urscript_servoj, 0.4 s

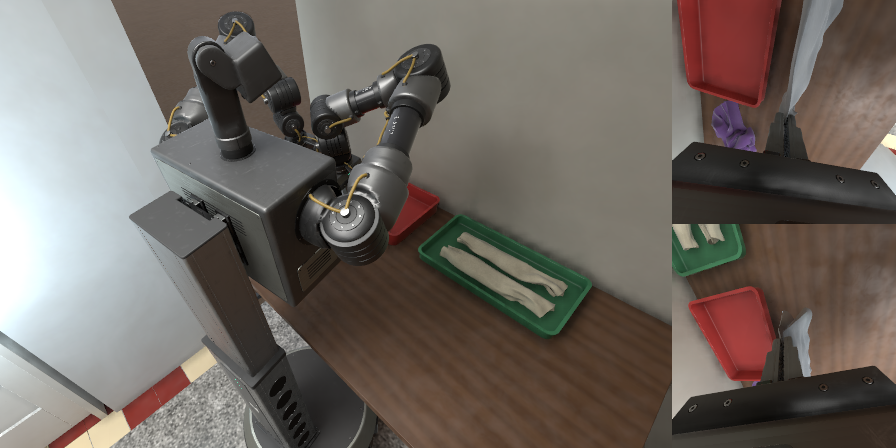R joints 111 -7 -101 127 -76 1 140, 366 -8 1081, 20 -3 -98, -97 13 -21, 4. L joints 117 24 -116 144 -65 -8 -72, 391 181 1081, 20 -3 -98, -97 13 -21, 4. Torso joints 834. Base. Camera -271 -543 1755, 53 50 -68, 63 -77 -9
servoj([1.9347, -0.1163, -1.7662, 2.2115, -1.3290, 0.0221, 2.4384]) # right
rq_move(247) # right
servoj([2.0436, 0.4122, -2.0292, 2.5068, -1.1372, -0.1378, -1.2627]) # left
rq_move(246) # left
set_torso([0.834])
set_base([0.000, 0.000, 0.0000])

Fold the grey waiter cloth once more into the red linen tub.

servoj([1.9367, -0.1124, -1.7633, 2.2318, -1.3308, 0.0225, 2.4632]) # right
rq_move(241) # right
servoj([2.0413, 0.3974, -2.0231, 2.5071, -1.1368, -0.1377, -1.2553]) # left
rq_move(255) # left
set_base([0.002, 0.000, 0.0031])
